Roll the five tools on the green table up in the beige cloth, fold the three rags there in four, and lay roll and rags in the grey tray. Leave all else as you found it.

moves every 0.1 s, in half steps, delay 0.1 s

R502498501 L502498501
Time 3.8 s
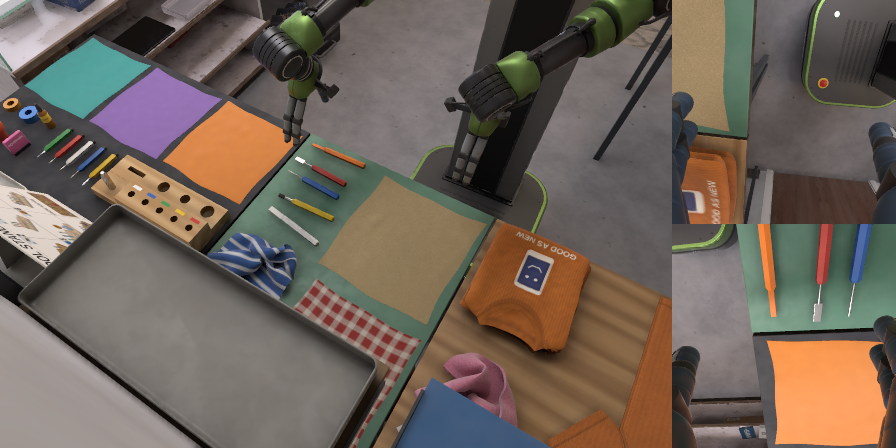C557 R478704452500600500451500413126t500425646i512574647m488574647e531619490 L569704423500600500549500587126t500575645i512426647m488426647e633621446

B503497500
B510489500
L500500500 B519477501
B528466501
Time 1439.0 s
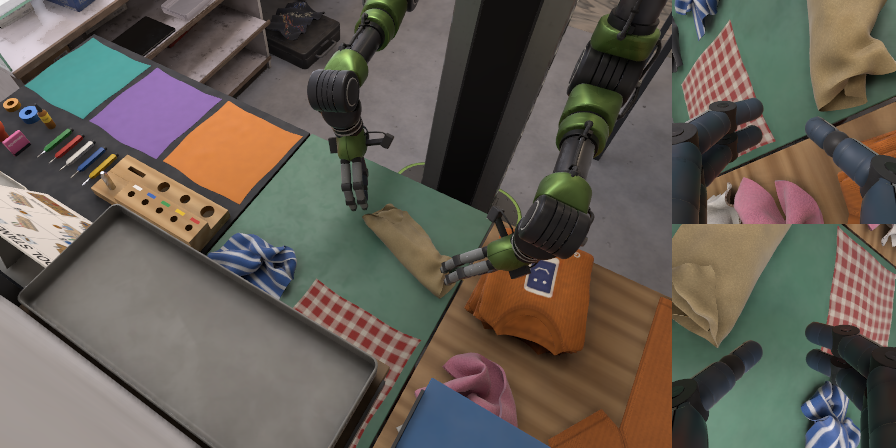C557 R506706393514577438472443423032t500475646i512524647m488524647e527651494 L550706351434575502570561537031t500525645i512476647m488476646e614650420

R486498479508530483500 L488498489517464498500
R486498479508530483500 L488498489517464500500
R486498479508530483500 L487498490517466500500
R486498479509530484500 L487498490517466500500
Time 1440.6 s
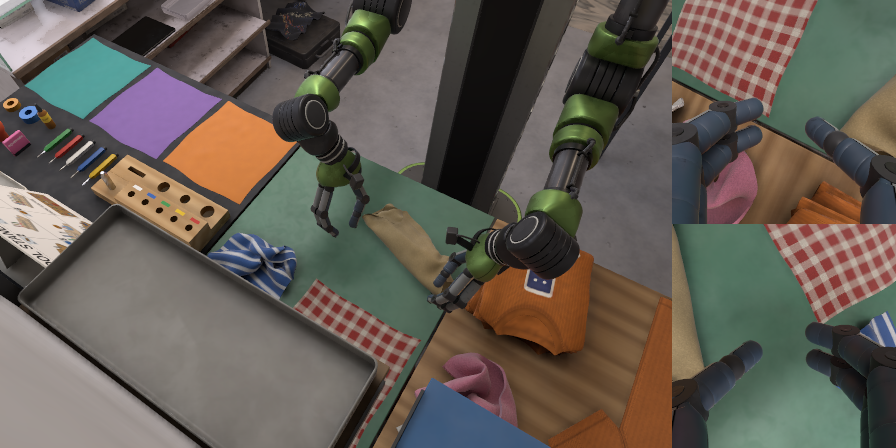C557 R497706379503585448415475454032t500475646i512524647m488524647e520651477 L542706343444581482518533592031t500525645i512476647m488476646e610649413

hold
R500500500501502498500 L499498502500498500500
R495500494504510495500 L495500496506488499500
R491500486507520490500 L490500493512476497500
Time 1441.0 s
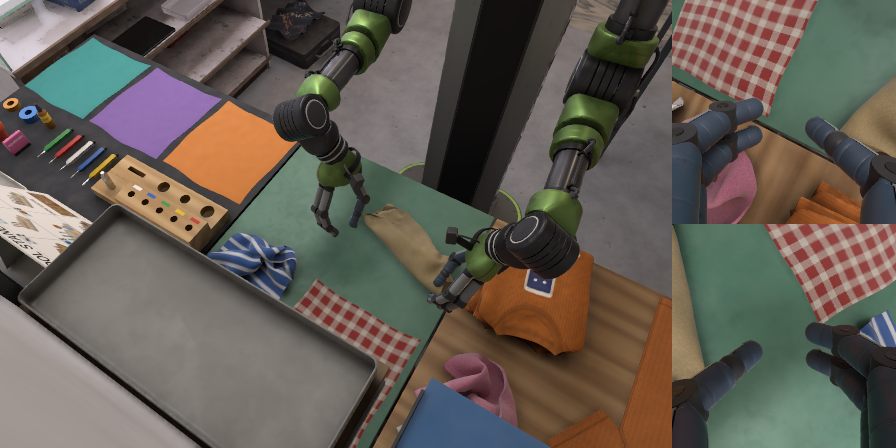C557 R497706379503586448414475454032t500475646i512524647m488524647e519651477 L542706343444581482518533593031t500525645i512476647m488476646e610649413

R490500480510526490500 L487500490516468495500
R491500478511528488500 L486500489518466493500
R491502478512530487500 L486502492518466493500
R490500480512530487500 L486502492519466495500
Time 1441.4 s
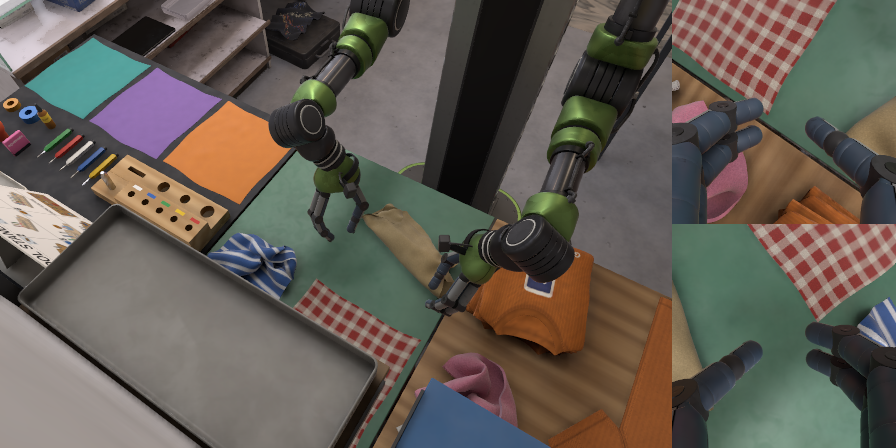C557 R495706376501588453407483466032t500475646i512524647m488524647e517650473 L539706341450584480501524597031t500525645i512476647m488476646e608648410

R490502480511530488500 L487502490519464495500
R492502481511530488500 L486502489519464495500
R491502478511530488500 L487502490518464493500
R490502480512530487500 L486502489516466495500
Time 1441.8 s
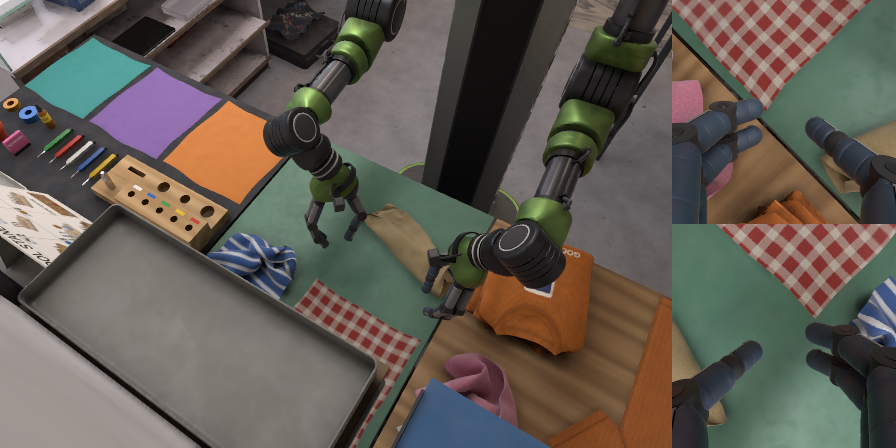C557 R494707372500592460402492483032t500475646i512524647m488524647e515649468 L537707339458588480481513597031t500525645i512476647m488476646e606647407

R490502480512528487500 L486502489516466495500
R492504481511528488500 L486502489518466496500
R492502481511528488500 L487502490519466495500
R492502481511530488500 L487502490518466493500
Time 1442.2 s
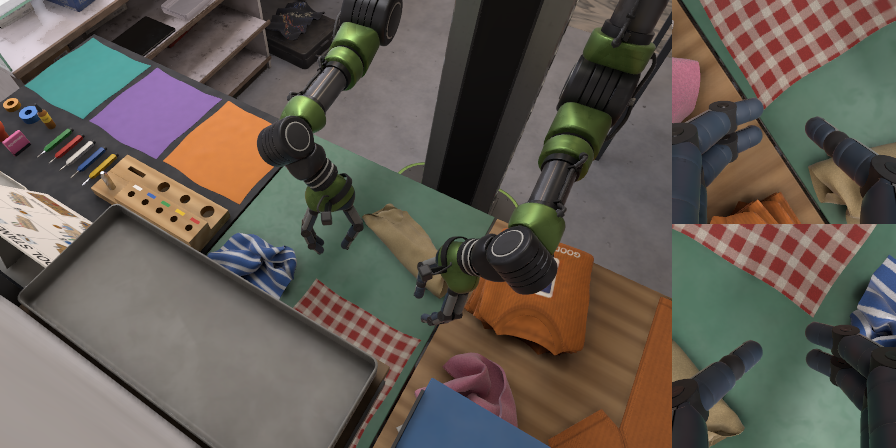C557 R492708368500594467400501500032t500475646i512524647m488524647e513648464 L535708337465592482462503592031t500525645i512476647m488476646e604645404

R492502481512532491500 L486502492516466492500
R492502481512532494500 L484502491512464491500
R493502482511532496500 L487500490510464490500
R492500481511532496500 L487502490510466490500
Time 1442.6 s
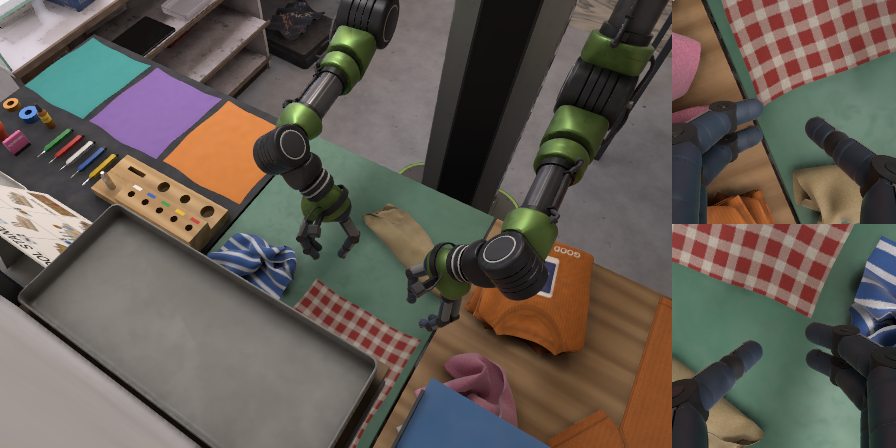C557 R490708365500597474402505519032t500475646i512524647m488524647e511647460 L532708335473595484443497582031t500525645i512476647m488476646e602644402

R495502481512532497500 L487500490510466490500
R495502481512532497500 L486502492510466490500
R493502480511532498500 L487502490510466490500
R492502481511532498500 L487502490510466490500
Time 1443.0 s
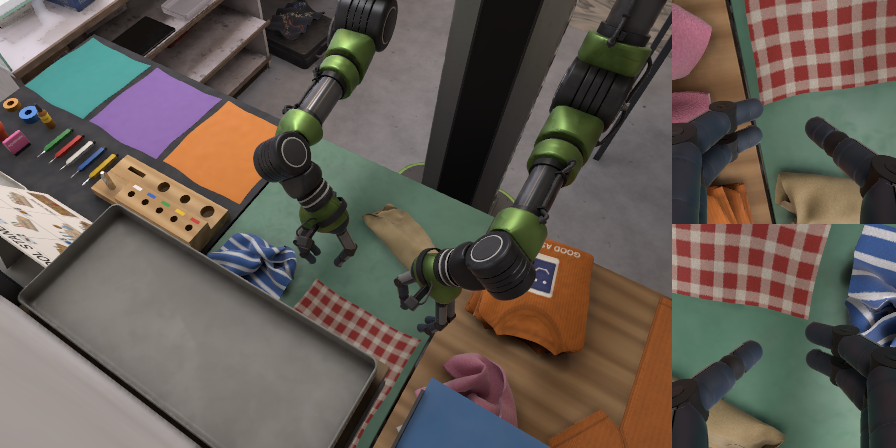C557 R489709362498598482408505538032t500475646i512524647m488524647e510645456 L530709333482597486427497568031t500525645i512476647m488476646e599643400

R493502482512532497500 L487502490510466490500
R493502482512532497500 L487502490510466490500
R493500482511532496500 L487502490510466490500
R493502482511534496500 L487502490511466488500
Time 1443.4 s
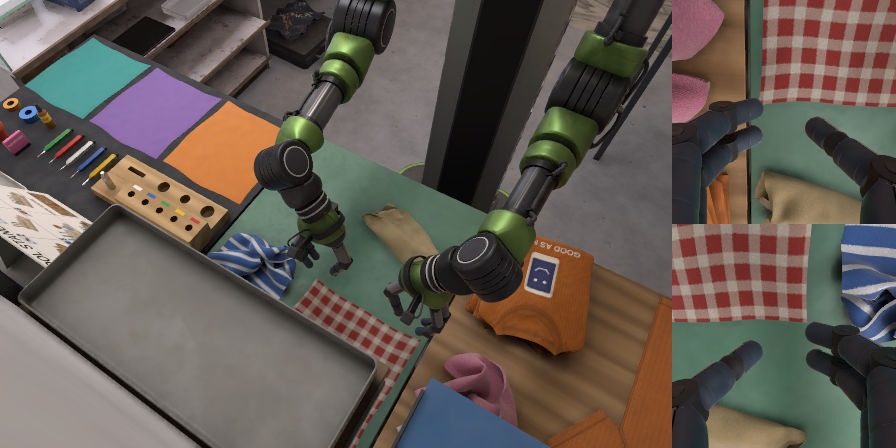C557 R487710358497599490417503556032t500475646i512524647m488524647e509644452 L528710331491599490415498552031t500525645i512476647m488476646e596641398

R493502482511534498500 L487500490510466487500
R493504482511532498500 L487502490508466489500
R493502482511532498500 L486502492510466490500
R495500484511530496500 L489502492510468490500
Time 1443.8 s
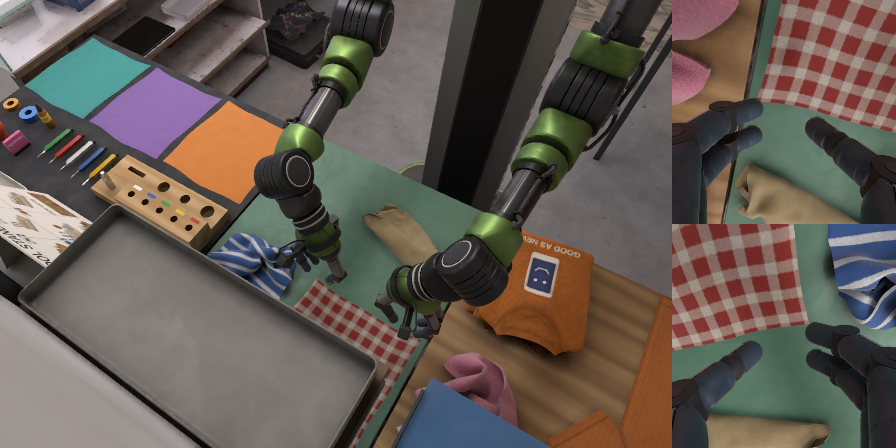C557 R486711355497600497430500571032t500475646i512524647m488524647e508642448 L526710329500600495406502533031t500525645i512476647m488476646e592638395

R497500490507522498500 L492500494508478493500
L497498498502488497500
R502500501
R502498501500500500500
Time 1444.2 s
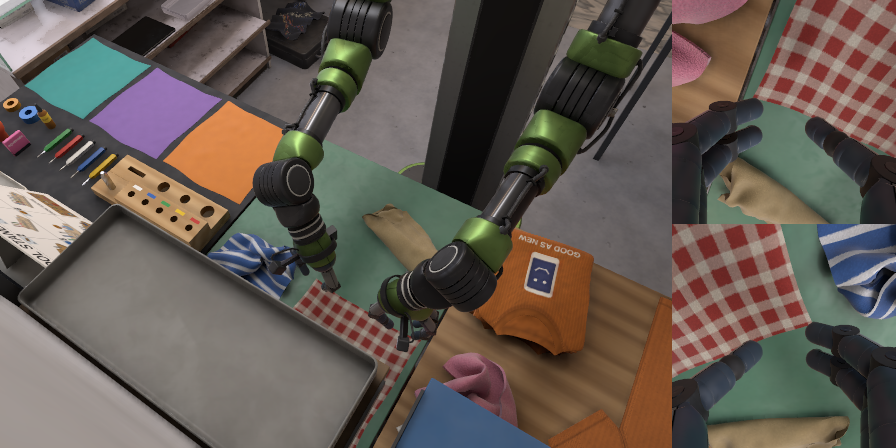C557 R485711353499600502439498579032t500475646i512524647m488524647e508641446 L524711328504600500402504521031t500525645i512476647m488476646e590637393

hold
hold
R500500503 L502502501
R500508503e498508496 L502510501e496506495
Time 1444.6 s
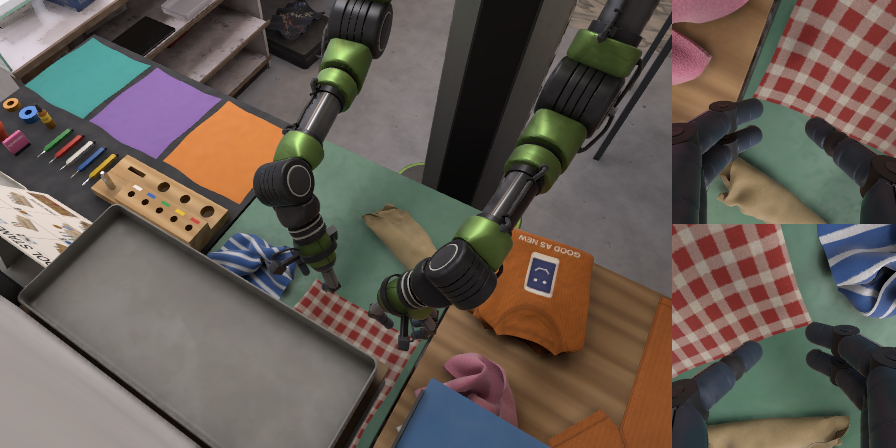C557 R485711353499600502439498579032t500475646i512524647m488524647e507641445 L524711328504600499402504521031t500525645i512476647m488476646e590637393

R500524503e498524496 L502524501e498524496
R502544501e499540494 L502542501e496540495
R502556501e498548493 L502554501e496548495
R502558501e498550493 L502558501e496548495
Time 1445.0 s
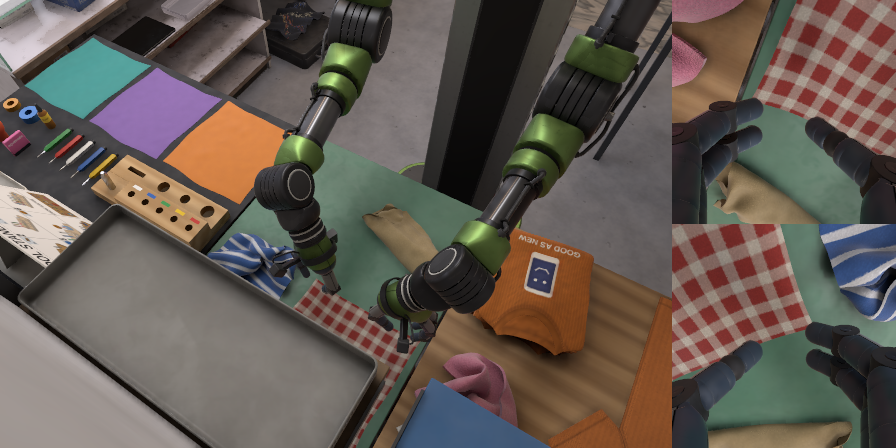C557 R485716353499600502439498579032t500475646i512524647m488524647e507646445 L524716328504600499402504521031t500525645i512476647m488476646e590643393

R502550501e498550496 L499552502e496548495
R502536501e500546497 L500536503e498546499
hold
hold
